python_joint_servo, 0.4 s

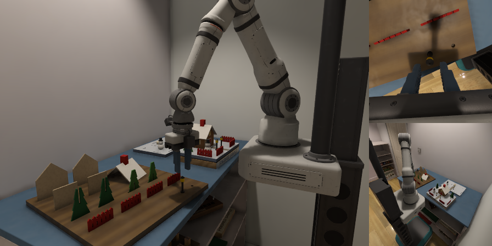R joints -49 27 129 0 24 73, 324 305 106, 0 0 -100, -40 -92 0, 32. Torso joints 601. Base. Camera -17 958 387, 45 -88 -17, -89 -45 0
arm.servo_j([-0.858, 0.471, 2.243, -0.009, 0.426, 1.273])
arm.gripper.move(0.032)
torso.move(0.601)
base.move(0.000, 0.000, 0.000)

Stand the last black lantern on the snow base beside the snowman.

arm.servo_j([-0.862, 0.490, 2.238, -0.006, 0.413, 1.268])
